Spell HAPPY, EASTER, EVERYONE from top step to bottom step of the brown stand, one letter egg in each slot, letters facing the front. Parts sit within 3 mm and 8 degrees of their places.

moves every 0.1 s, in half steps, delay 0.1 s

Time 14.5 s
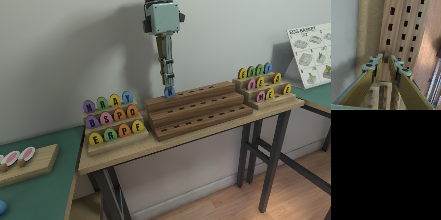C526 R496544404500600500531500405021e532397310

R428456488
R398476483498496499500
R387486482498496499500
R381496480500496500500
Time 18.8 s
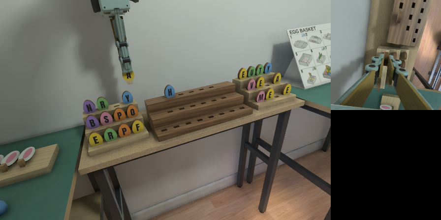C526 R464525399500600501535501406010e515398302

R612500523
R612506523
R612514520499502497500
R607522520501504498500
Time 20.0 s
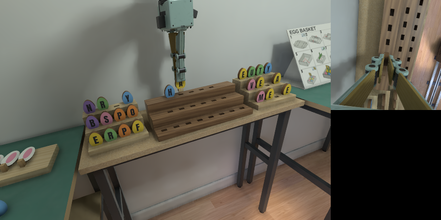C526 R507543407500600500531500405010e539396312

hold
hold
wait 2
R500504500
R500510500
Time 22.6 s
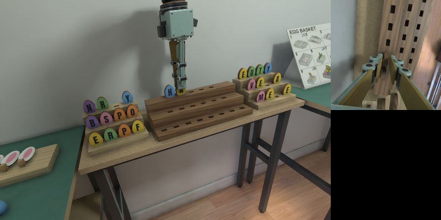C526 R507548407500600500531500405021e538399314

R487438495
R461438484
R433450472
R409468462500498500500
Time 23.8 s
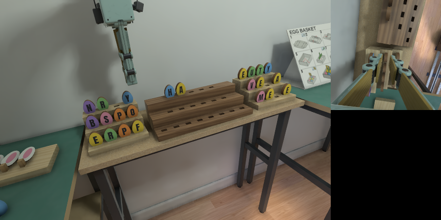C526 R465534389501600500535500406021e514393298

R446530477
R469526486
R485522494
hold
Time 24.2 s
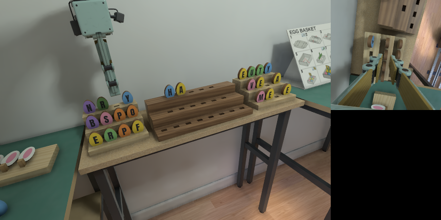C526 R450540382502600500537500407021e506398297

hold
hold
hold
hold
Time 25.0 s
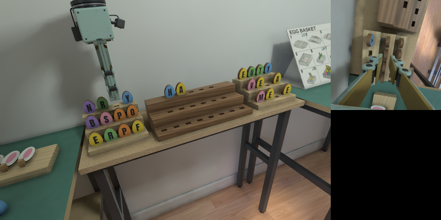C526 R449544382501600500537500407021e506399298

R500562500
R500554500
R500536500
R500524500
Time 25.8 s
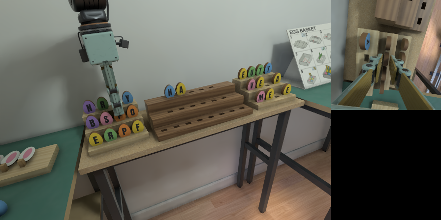C526 R449558382501600500537500407021e503406302

hold
hold
hold
hold
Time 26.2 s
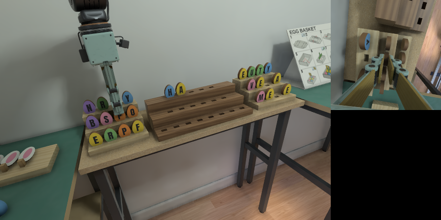C526 R449558382500600501537501407011e503406301

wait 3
R500490500
R500474500
R500448500
R503432502
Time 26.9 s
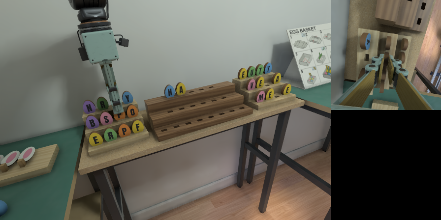C526 R449555382500600501537500407010e504404301

R516424505
R532424512
R558434523497502501500
R580442534
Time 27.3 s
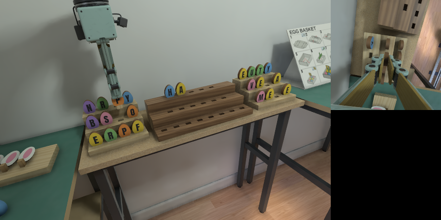C526 R452541383500600501537501407010e508396297

R595456540497502501500
R600464543498502499500
R603474543499504497500
R604480541
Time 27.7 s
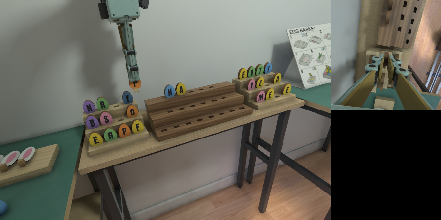C526 R470531391498600500536501407010e521390299

R604484544
R604490544501502498500
R606496545499504497500
R605504542
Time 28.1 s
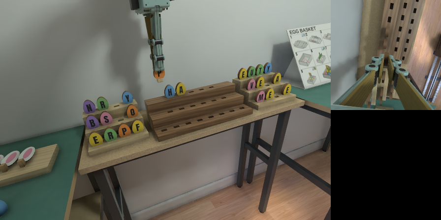C526 R491527400499600500534500406010e533388303

R601514542502502497500
R591524538502502497500
R571536529
R547548519501502498500
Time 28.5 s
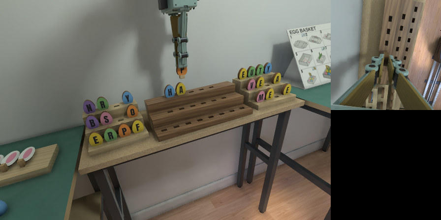C526 R512529408499600500532500405010e543391309

R523556509
R507554504
R500542500
R498526499
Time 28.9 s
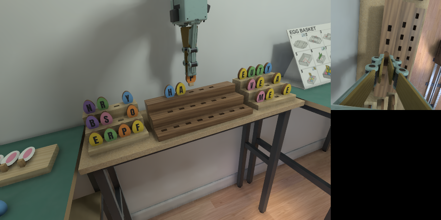C526 R519540411499600499531499405010e546396313

R498510499
hold
R500500500
hold
hold
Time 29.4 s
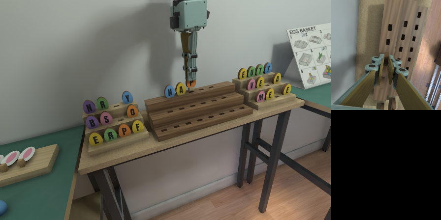C526 R519543411500600500531500405010e545397314

R500504500
R500508500
R500512500
R500512500
R500512500
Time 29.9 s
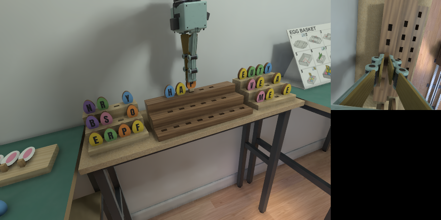C526 R519545411500600500531500405010e545398315

R500512500
R500512500
R500510500
R500508500
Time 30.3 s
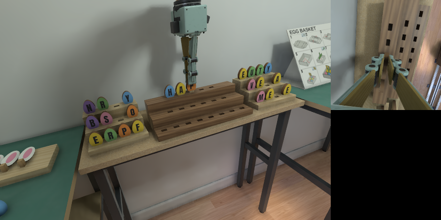C526 R519547411500600500531500405010e545399315

R500506500500500500510
R500504500
hold
hold
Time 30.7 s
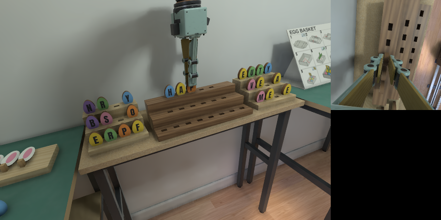C526 R519549411500600500531500405021e545399316

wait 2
R500490500
R500478500
R498458499
R491448495
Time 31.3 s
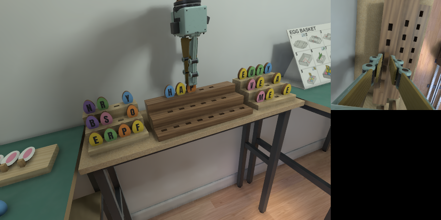C526 R519547411500600500531500405021e545398315

R472448481
R449460468
R427476454
R413484446498498499500
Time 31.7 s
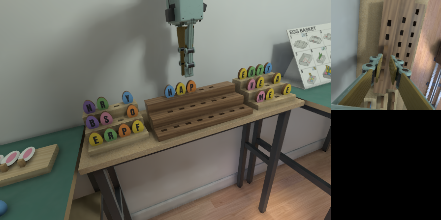C526 R513537408499600500531501405021e543392310

R408492440498496499500
R408498440
R408502440
R408508440499498502500
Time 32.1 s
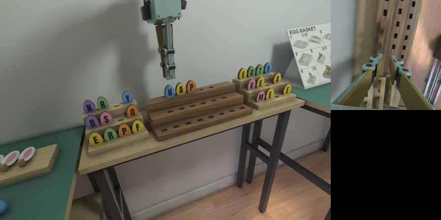C526 R495535396501600501533500406021e533388303

R408512440499496502500
R409516441499496502500
R408522443
R410526444499498502500
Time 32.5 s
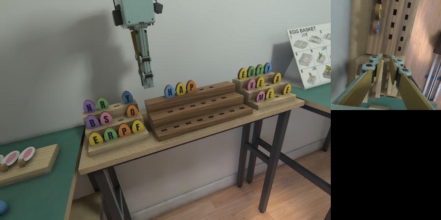C526 R476537384501600501535501406021e522387296

R419532449499496502500
R430538454
R449540465
R465538477498498503500
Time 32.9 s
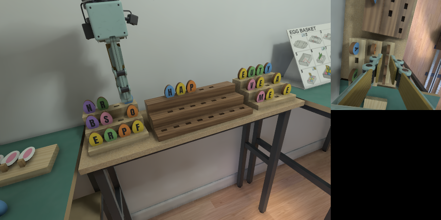C526 R459544373501600501536500407021e511389292

R481530489
R491522495
hold
hold
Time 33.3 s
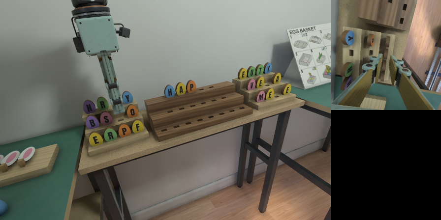C526 R454550369501600500537500407021e507393293

hold
R500500500
hold
R500510500
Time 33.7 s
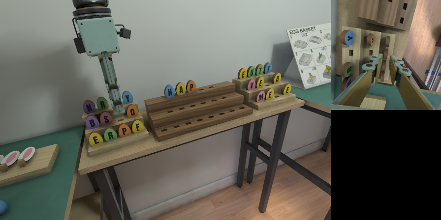C526 R454550369500600500537500407021e507393293

R499520502
R499540502
R500554500
R500560500
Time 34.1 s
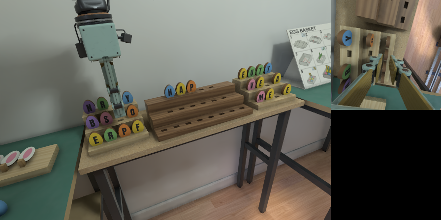C526 R454554370500600500537500407021e506395294

R500554500
R500536500
R501522498
R500510500
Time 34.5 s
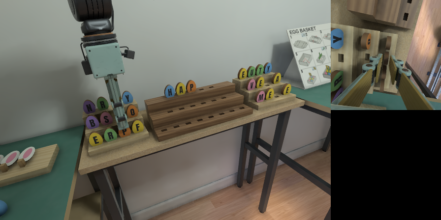C526 R454565370500600500537500407021e504401298

hold
hold
R500500500500500500479
hold
R500502500
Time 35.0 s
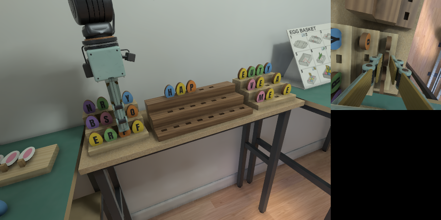C526 R454566370500600500537500407021e504402298

hold
hold
hold
hold
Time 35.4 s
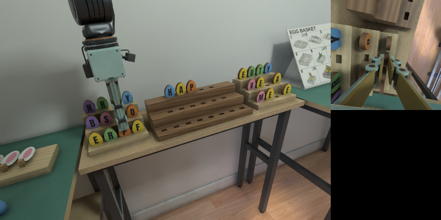C526 R454567370500600500537500407010e504402298

hold
R500490500
R500474500
R502448501
R505430503
R522418511
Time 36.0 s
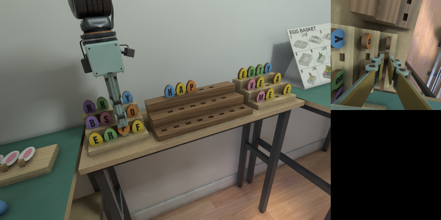C526 R454562370500600500537501407010e505399297

R540414524
R562422537498502499500
R577432546
R585446553498504499500
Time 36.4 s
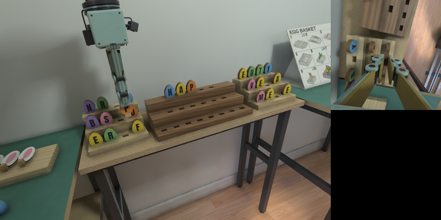C526 R462545374500600501537501407010e513389293

R591452554
R593462555
R594464556501502498500
R593470558
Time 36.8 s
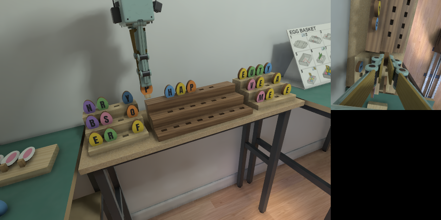C526 R480534385499600499535500406010e525385297

R596476557
R596482557502502497500
R598484558502504497500
R598492558
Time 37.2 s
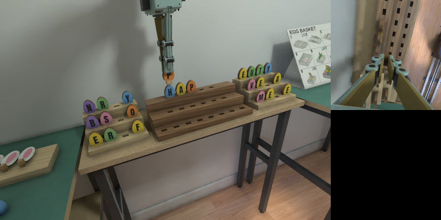C526 R499529397499600500534500406010e537385301

R598498558501502498500
R594510556501502498500
R586520551
R567536540501502498500
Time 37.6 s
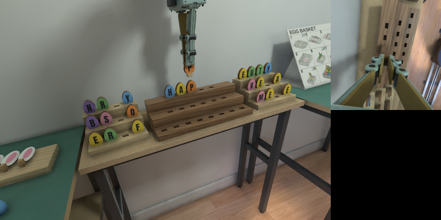C526 R519528409499600499532500405010e547389308

R543548526
R521558512
R505556503
R500542500
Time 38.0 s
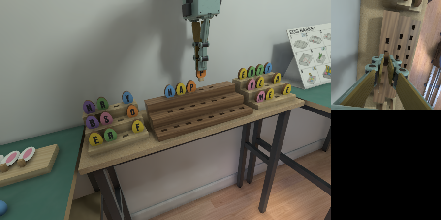C526 R530537415499600499532499405010e552395315

R498528499
hold
R498502499
hold
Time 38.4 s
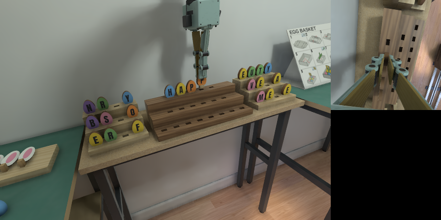C526 R530544415500600500532500405010e552398316

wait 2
R499504502
R499508502
R499512502
R500512500
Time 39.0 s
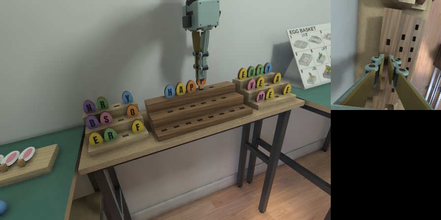C526 R530544415500600500532500405010e551398317

R500512500
R500512500
R500512500
R500512500
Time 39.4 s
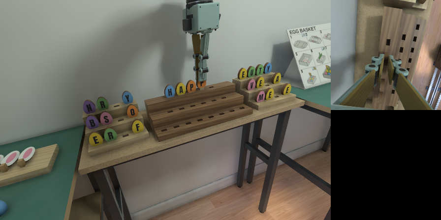C526 R530547415500600500532500405010e551399318

R500510500
R500506500500500500510
hold
R500502500
